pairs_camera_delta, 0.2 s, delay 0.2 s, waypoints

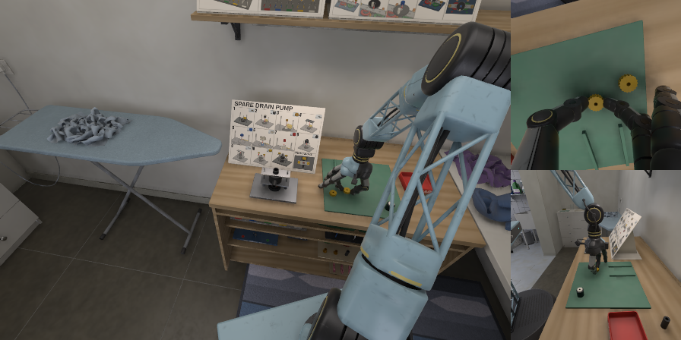R 396 81 1053, 0 71 71, -91 -30 30, 23, tips 0 -24 175, 30 107 171, 0 22 178, -30 95 176. Camera 1638, 0 -70 -71

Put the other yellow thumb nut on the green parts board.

position x=+1 y=-1 z=-1 rotation rx=-0.2 ry=+0.1 rz=+0.3 grip=+2 thumb thumb_x=+0 thumb_y=-1 thumb_z=+0 index index_x=+0 index_y=+0 index_z=+0 middle middle_x=+0 middle_y=+1 middle_z=+0 ring ring_x=+0 ring_y=+1 ring_z=-1
